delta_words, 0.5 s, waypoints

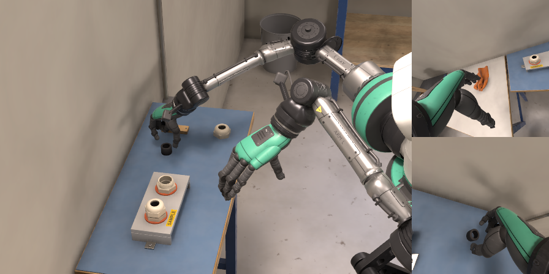R -147 1197 1542, 1 100 0, -81 1 58, 33, tips 15 13 124, 15 79 125, 6 44 74, -10 40 66, -22 39 59. L 68 898 1019, 0 100 0, 96 0 29, 96, tips 15 12 123, 21 -106 124, 4 -106 125, -13 -107 122, -28 -104 102. Camera 1243, -2 61 79, 100 3 0

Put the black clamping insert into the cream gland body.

R down 19 tipaway 0 close 16t500508500i501491499m500500500r500500500l500500500
